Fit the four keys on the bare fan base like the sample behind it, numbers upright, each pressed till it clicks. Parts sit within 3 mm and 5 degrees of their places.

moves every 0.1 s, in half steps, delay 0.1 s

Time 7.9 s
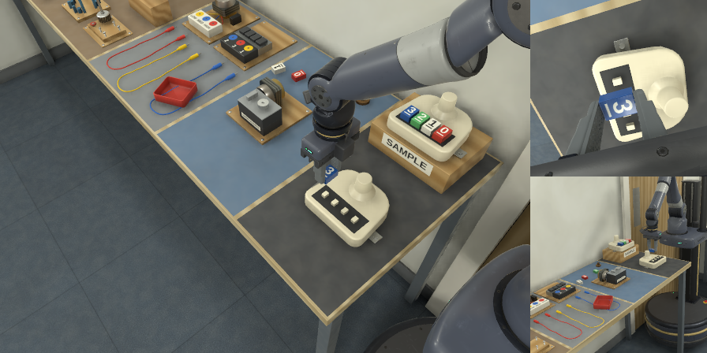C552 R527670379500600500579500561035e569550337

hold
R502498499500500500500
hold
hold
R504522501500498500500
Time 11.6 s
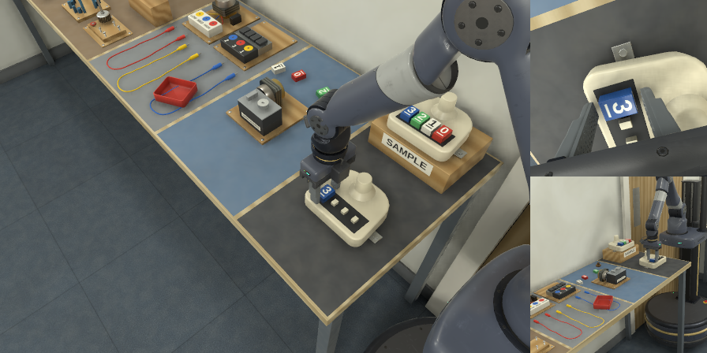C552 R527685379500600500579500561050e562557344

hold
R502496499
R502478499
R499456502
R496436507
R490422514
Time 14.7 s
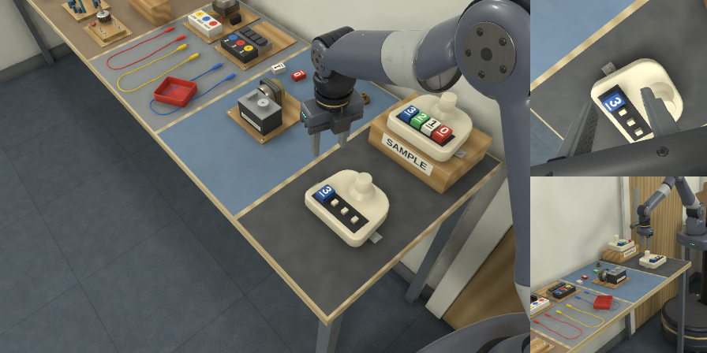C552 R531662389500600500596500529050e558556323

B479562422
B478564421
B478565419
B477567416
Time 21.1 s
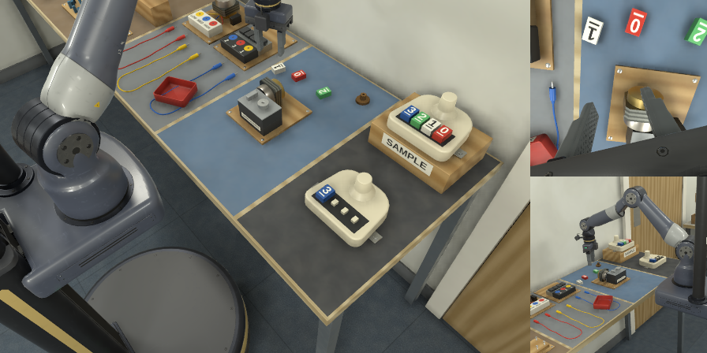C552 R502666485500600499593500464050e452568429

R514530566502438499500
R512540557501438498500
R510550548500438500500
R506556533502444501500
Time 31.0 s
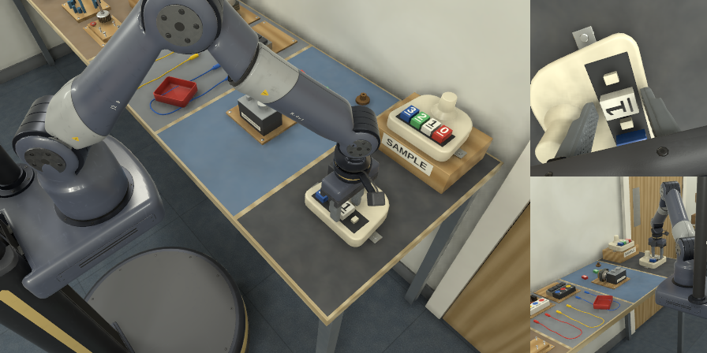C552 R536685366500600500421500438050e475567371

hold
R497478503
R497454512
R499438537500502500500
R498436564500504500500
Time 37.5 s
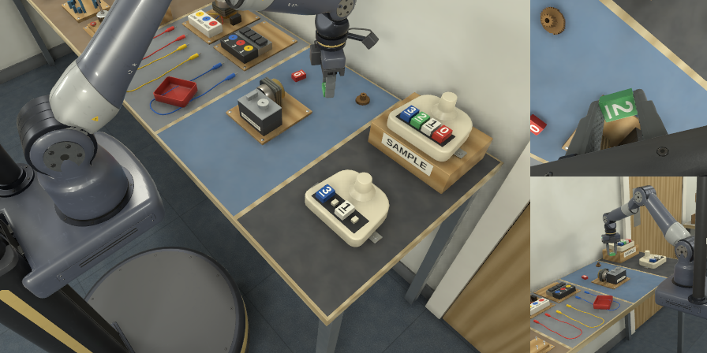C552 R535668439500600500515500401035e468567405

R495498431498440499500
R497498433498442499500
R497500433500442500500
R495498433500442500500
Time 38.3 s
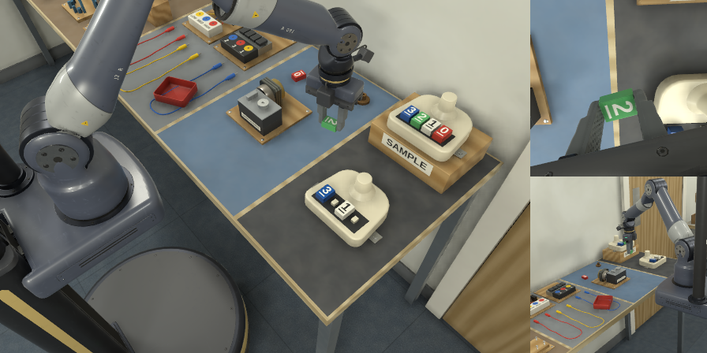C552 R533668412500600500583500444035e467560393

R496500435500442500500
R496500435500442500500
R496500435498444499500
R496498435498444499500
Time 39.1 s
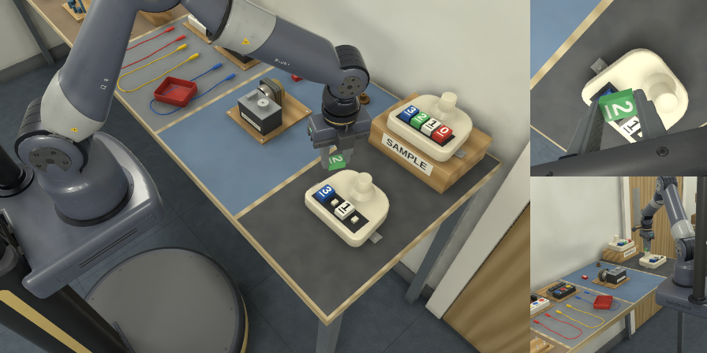C552 R532669382500600500595500532035e465556378

R497506450500454500500
R497510464500466500500
R498512477500476500500
hold
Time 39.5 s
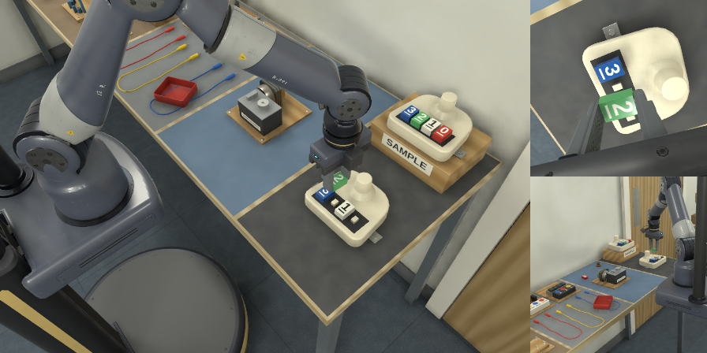C552 R531671373500600500581500559035e466557374

R499500498500496500500
hold
R500498500
R500502500
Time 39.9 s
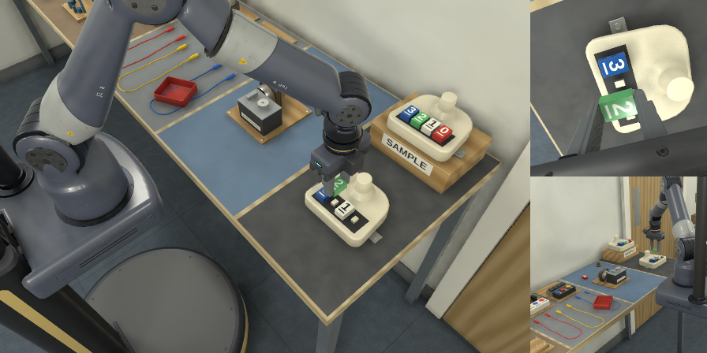C552 R531671372500600500579500562035e466557373

R499522502
R498540506
R498544506
R499538502
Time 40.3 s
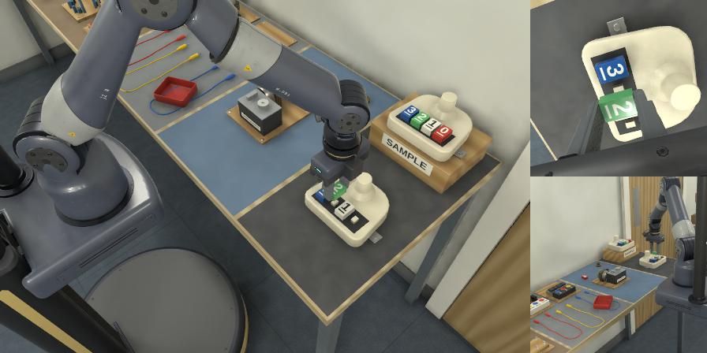C552 R531677372500600500579500562035e469559374

R498530499
R498522499
R498516499
R500512500
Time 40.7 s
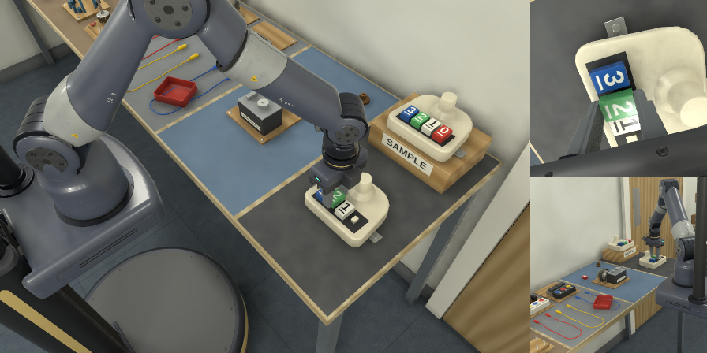C552 R531684373500600500579500561035e473563374

R500510500
R500512500
R500516500
R500516500
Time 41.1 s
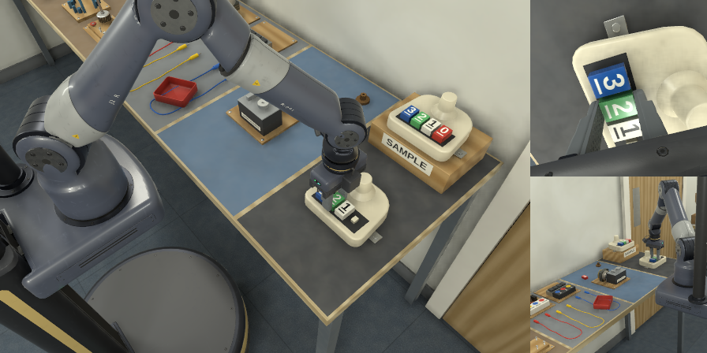C552 R531686372500600500579500561035e474564374

R500518500
hold
R500512500
R500506500
R500500500
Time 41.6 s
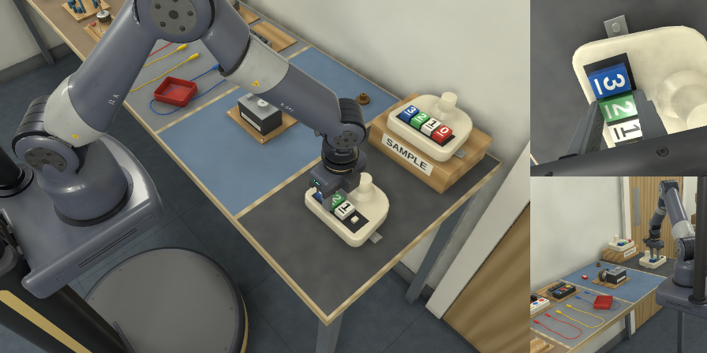C552 R531686372500600500579500561035e474565374

R500496500
hold
hold
R498498499
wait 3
R498498499500500500515
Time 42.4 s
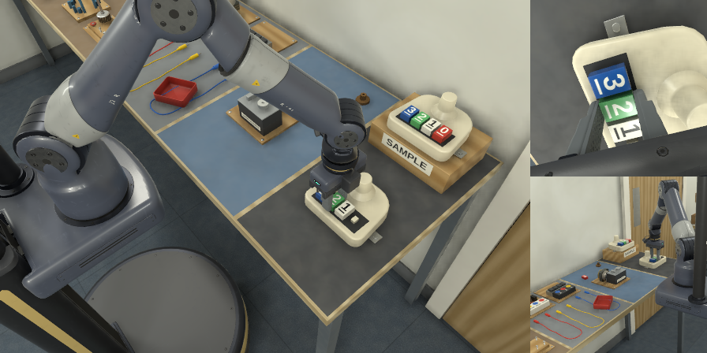C552 R531686372500600500579500561035e473564374

hold
hold
hold
R500500500
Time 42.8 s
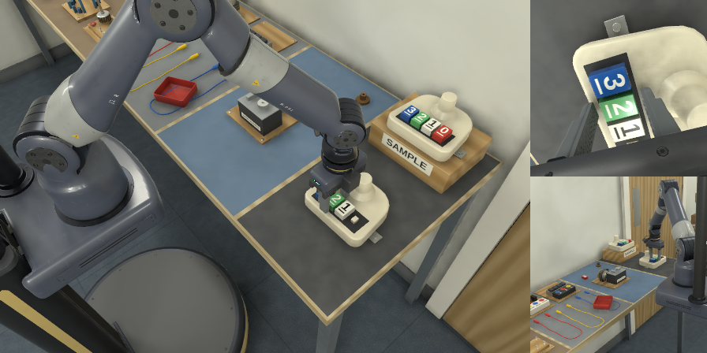C552 R531686372500600500579500561050e473564374

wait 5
R498500501
hold
hold
hold
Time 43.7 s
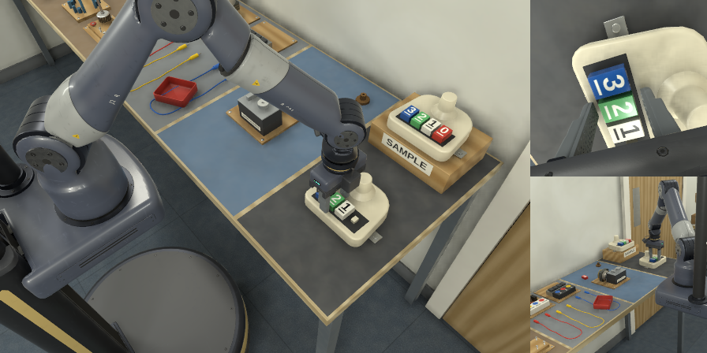C552 R531686373500600500579500562050e473564374

R497474503
R497450512
R494434538
R491438566500502500500
R489456588500504500500
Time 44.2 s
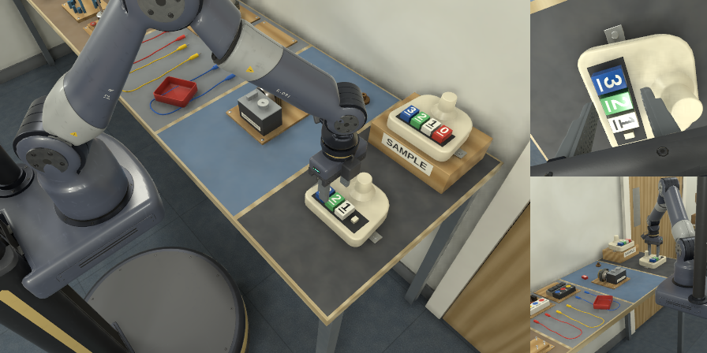C552 R531675378500600500579500561050e467558378

R488476600500504500500
R489490607500504500500
R488496609502504501500
R487500606502504501500
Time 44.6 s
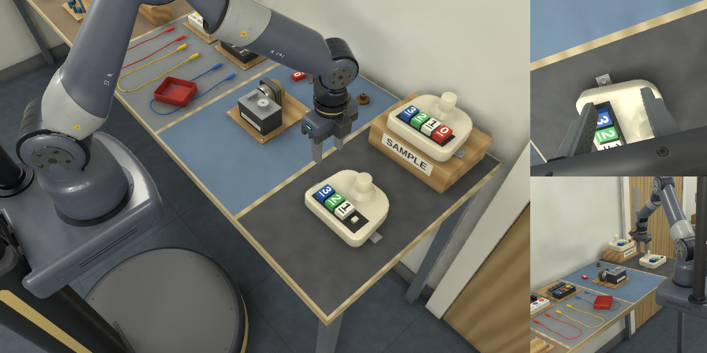C552 R529671397500600499581500559050e465557386

R487500606500504500500
R487498606500504500500
R489498607502504501500
R490500603502504501500
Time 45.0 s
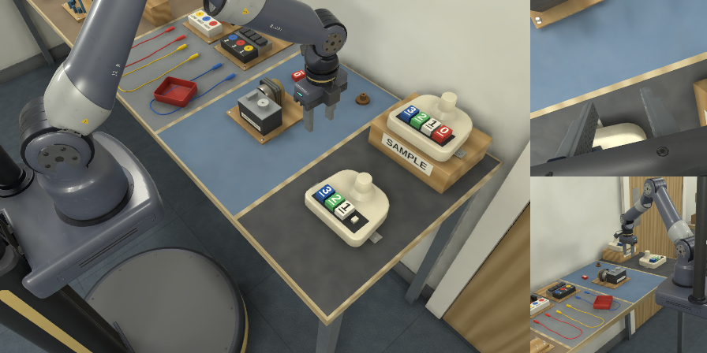C552 R527671421500600499582500557050e464559397

R487500604500504500500
R487498606501506498500
R487498606
R487498604502504501500
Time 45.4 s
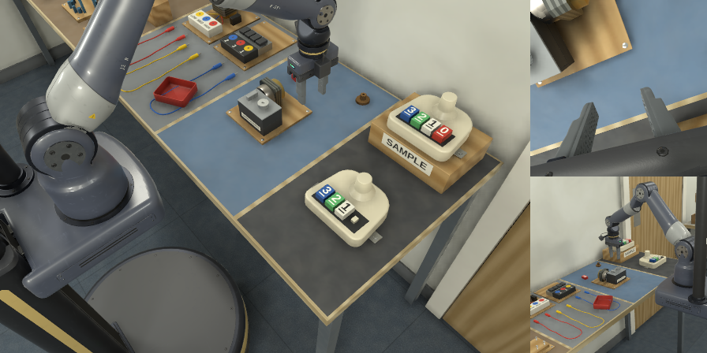C552 R525671444500600499584500554050e464564409

R489500605502504501500
R489498607502504501500
R487500604500504500500
R488512600500504500500
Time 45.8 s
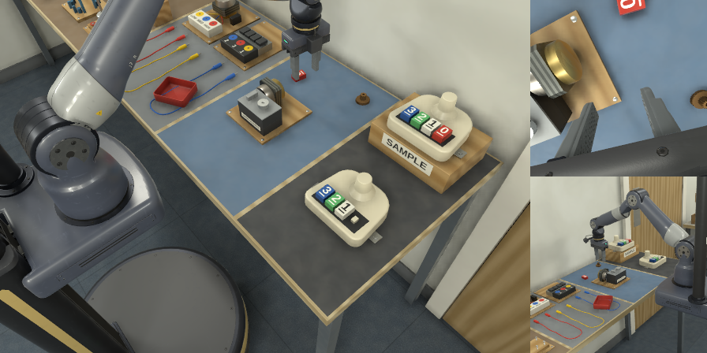C552 R522671470500600500586500551050e463575424

R489526596502504501500
R492544579502504499500
R494556554502504499500
R497552526
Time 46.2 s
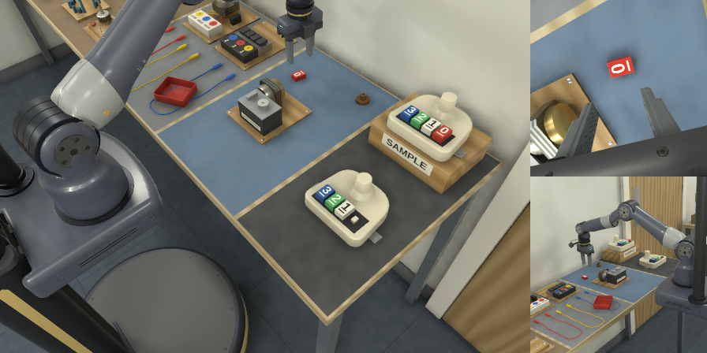C552 R520678489500600500588500548050e464589434

R498540508500502500500
R498520499
R500504500
hold
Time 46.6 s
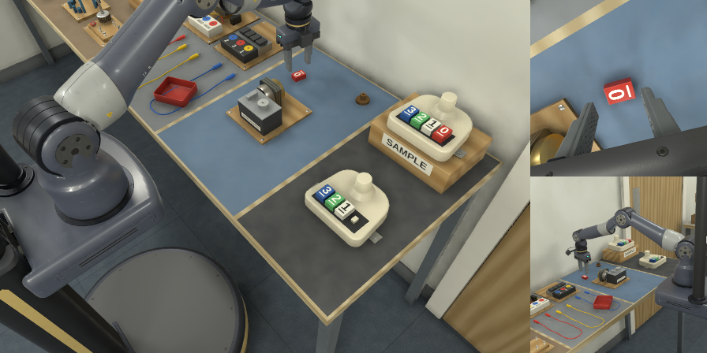C552 R520686492500600499588500547050e465593436

hold
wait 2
R499498496
hold
R501498496
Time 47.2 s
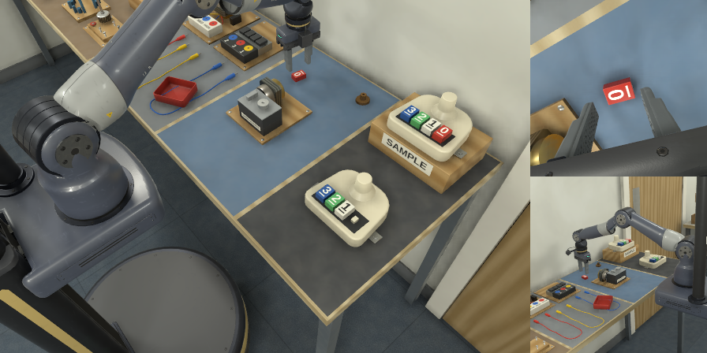C552 R520686491500600500588500547050e465593436

hold
hold
hold
R498512499
R498526499
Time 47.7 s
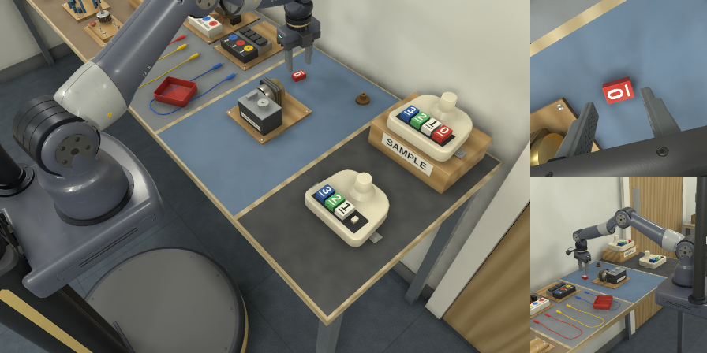C552 R520687491500600500588500547050e465594436

R500534500
R501532498
R499526498
R499518498
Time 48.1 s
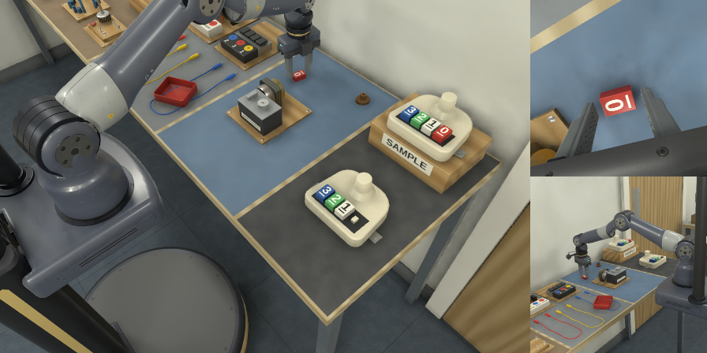C552 R520693491500600500588500547050e466597437

hold
hold
R499498498502500501460
R499498498502500501460
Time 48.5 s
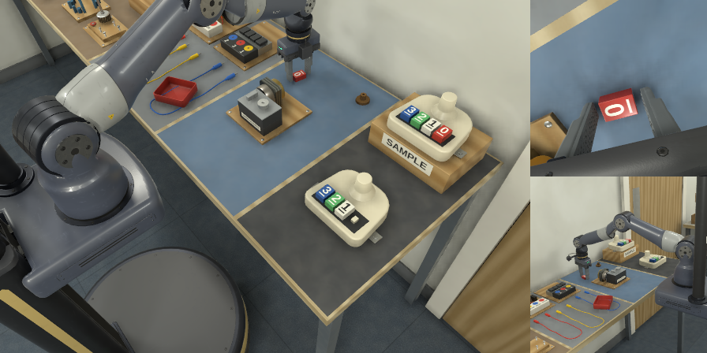C552 R520695491500600500588500547048e466599437

R501498498500500500460
R501498498500500500461
hold
hold
hold
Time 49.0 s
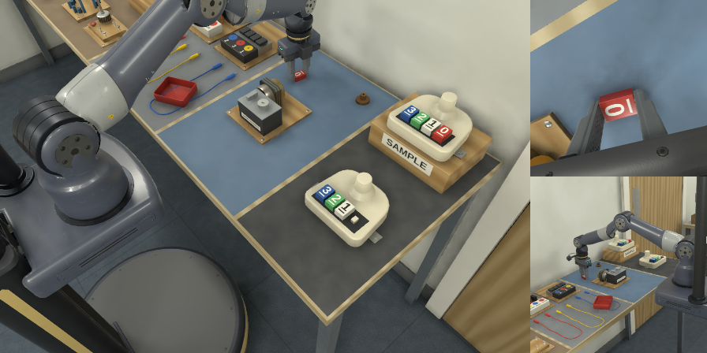C552 R520695491500600500588500547035e467599437

hold
R499472498
R499442496500504500500
R502410486500528500500
R504400470500552500500
R509408440500566500500
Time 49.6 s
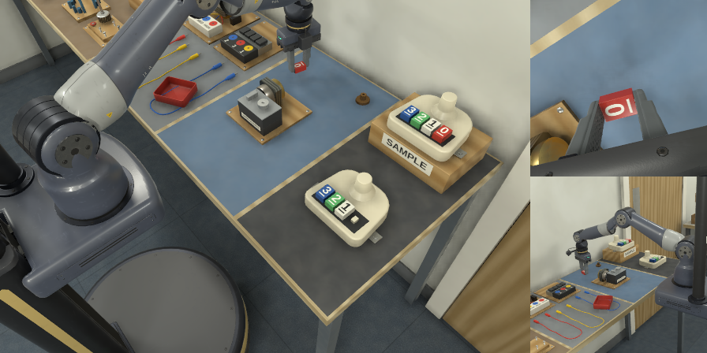C552 R521681490500600500594500534035e464587433

R513432412500570500500
R516460392500570500500
R518482383499572502500
R519496379499572502500
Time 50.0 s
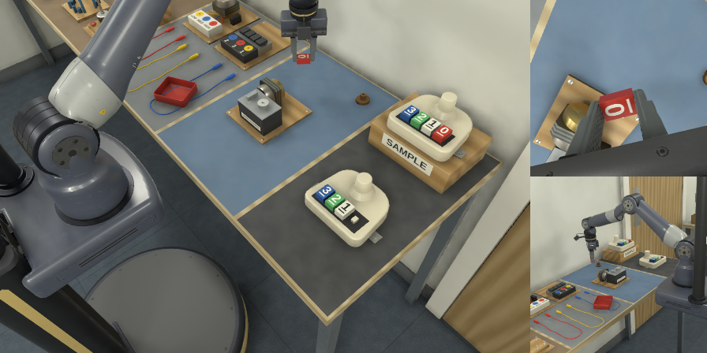C552 R523668470500600501598500482035e464572420

R519498381500570500500
R519498381498570499500
R519498379498570499500
R519500379500570500500
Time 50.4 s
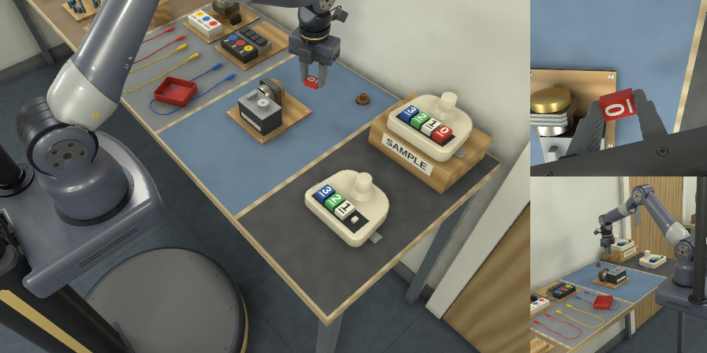C552 R527668445500600500576500435035e465564407

R519498379500572500500
R519498381500572500500
R518498383500570500500
R519500381500570500500
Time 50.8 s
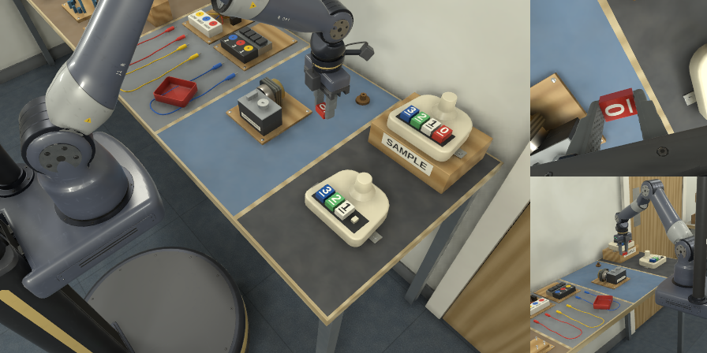C552 R531668422500600501538500407035e466561397

R519500381498570499500
R518498383498570499500
R518498383500570500500
R519498381500570500500
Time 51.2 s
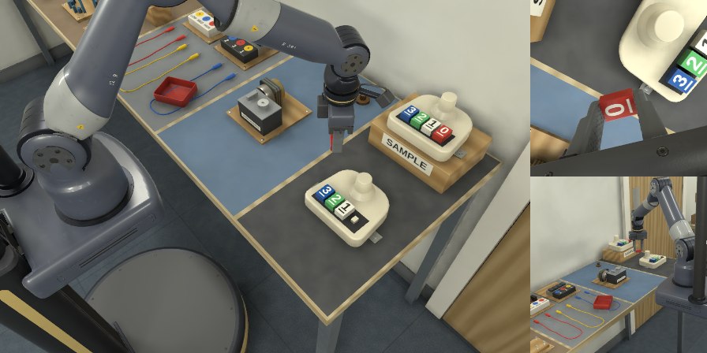C552 R535668396500600500486500401035e467559385

R518500383500570500500
R516502391500566500500
R514506407498556499500
R510510430498542499500
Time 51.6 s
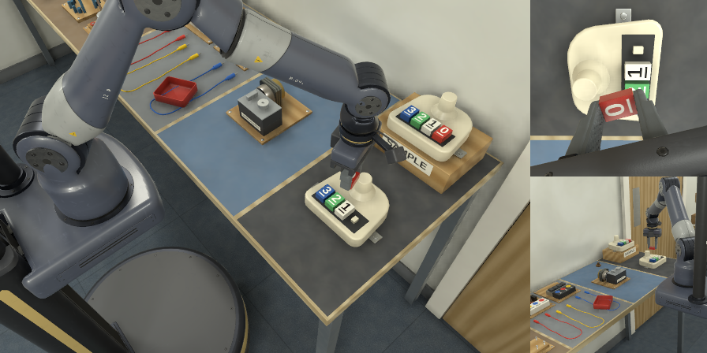C552 R539669369500600501434501425035e470561371

R505514456500528500500
R503508480500514500500
hold
hold
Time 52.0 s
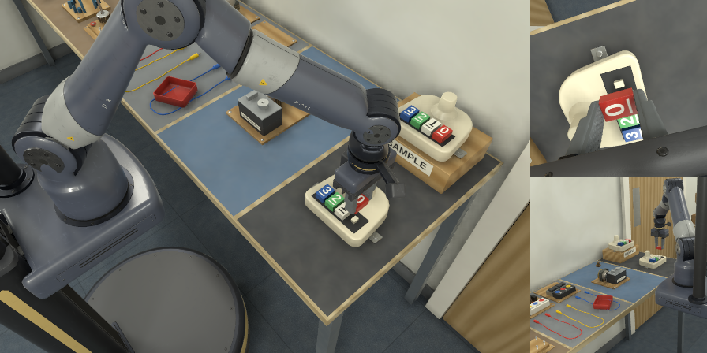C552 R540671360500600501422500438035e472563368

hold
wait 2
R497498503
hold
hold
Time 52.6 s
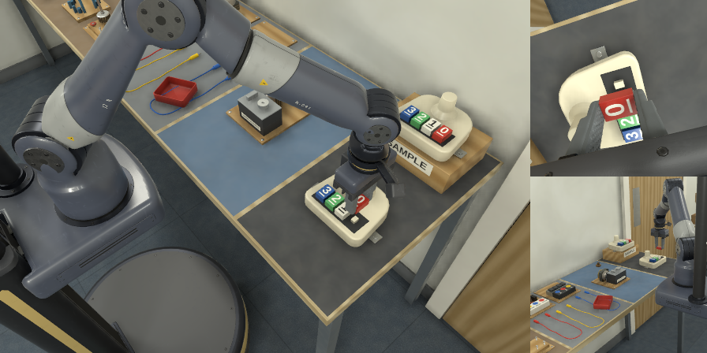C552 R540671361500600500422500438035e472563368

R498500499
hold
R498502499
R499520498
R499540498
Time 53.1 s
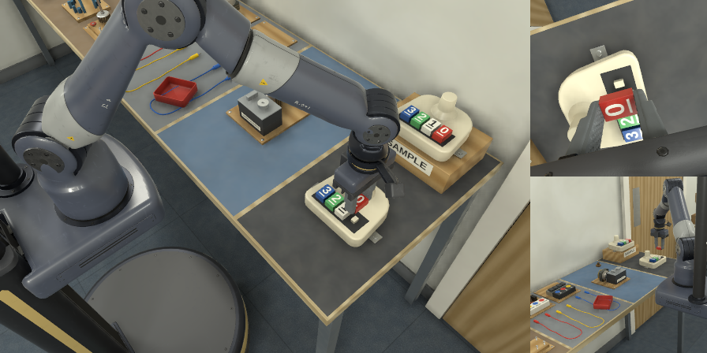C552 R540672361500600500422500438035e472563368

R499544498
R501538498
R500528500
R498522499
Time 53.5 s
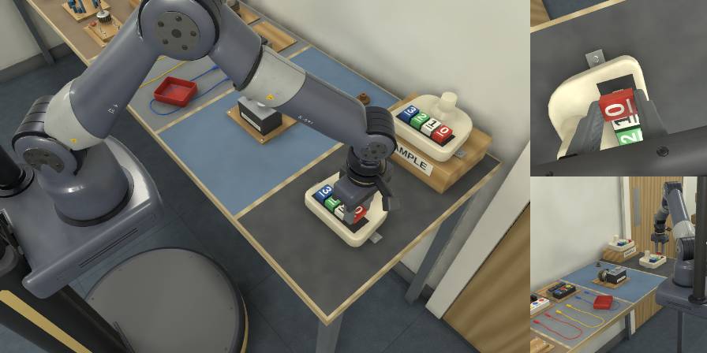C552 R540682360500600500422500438035e476568367

R498514499
R498512499
R498512501
R498512499
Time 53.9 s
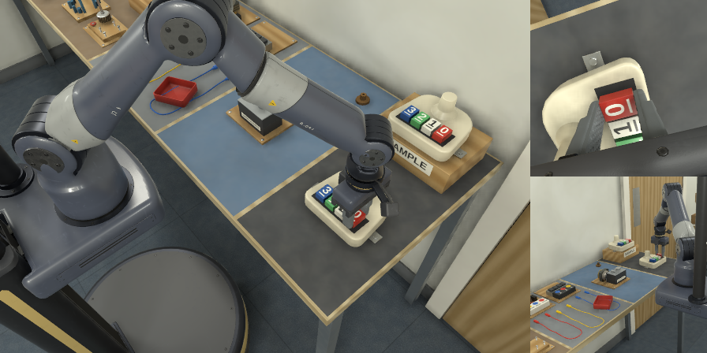C552 R540685361500600500422500438035e477569367

R500514500
R500516500
R498518499
hold
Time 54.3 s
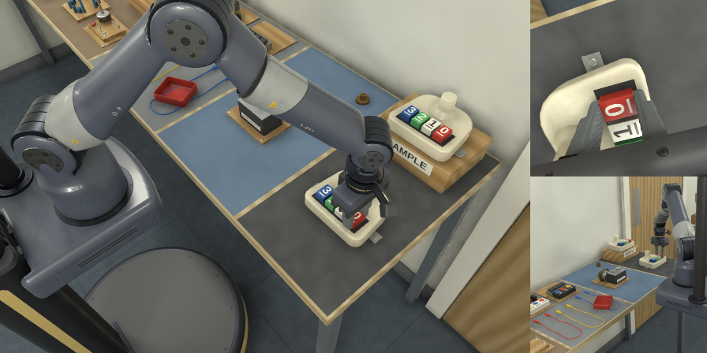C552 R540686361500600500422500438035e478570367

R498512499
R498506499
R498502499
R498496499
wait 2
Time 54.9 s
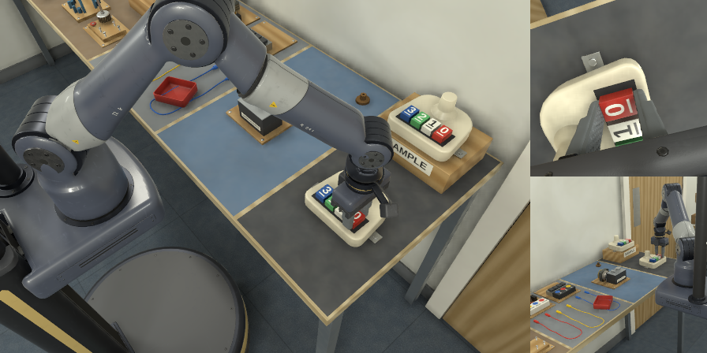C552 R540686361500600500422500438035e477570367

R498498499500500500500
hold
hold
hold
R498498499500500500515
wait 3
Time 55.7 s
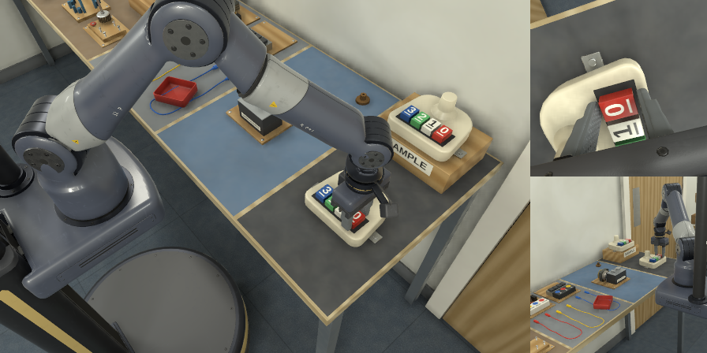C552 R540686360500600500422500438050e477570367

R498492499
R498472501
R492450500
R481428501
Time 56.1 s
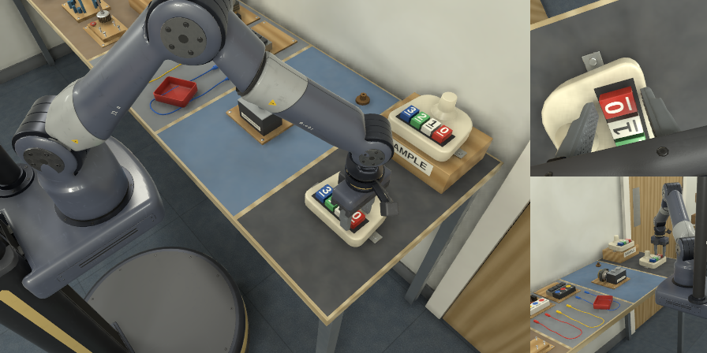C552 R540682361500600500422500438050e475566368

R468418502
R453420504
R441434505
R436448506
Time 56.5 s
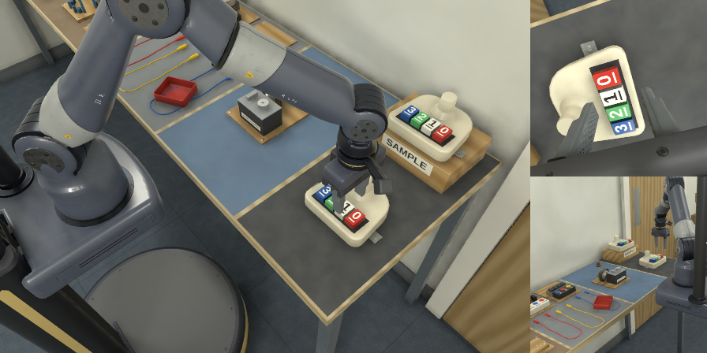C552 R532665361500600500422500438050e462554369

R441462505
R453476504
R468486502
hold
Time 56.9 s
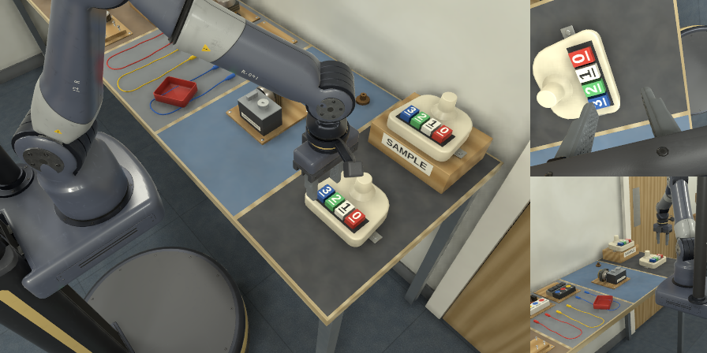C552 R521658363501600500422500438050e453548370

hold
R500500500
hold
hold
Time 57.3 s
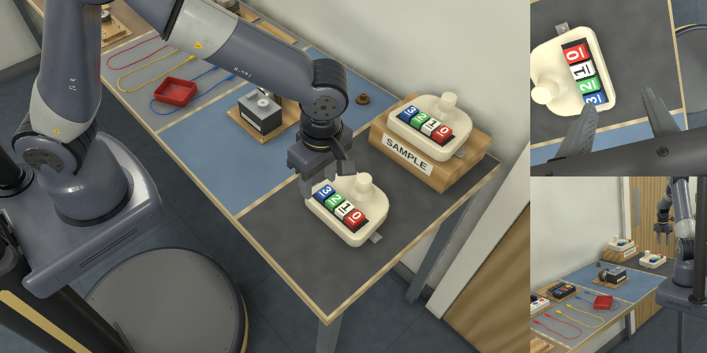C552 R520658363500600500422500438050e453547370

hold
hold
hold
hold
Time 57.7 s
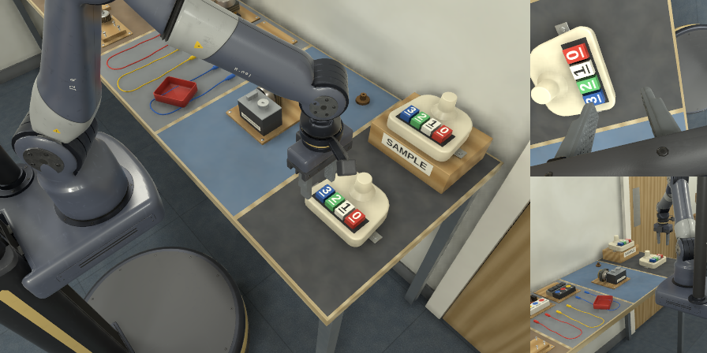C552 R520658363500600500422500438050e453547370

hold
hold
hold
hold
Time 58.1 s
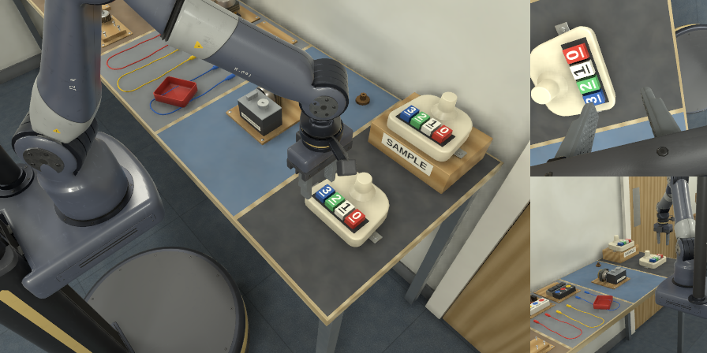C552 R520658363500600500422500438050e453547370

done
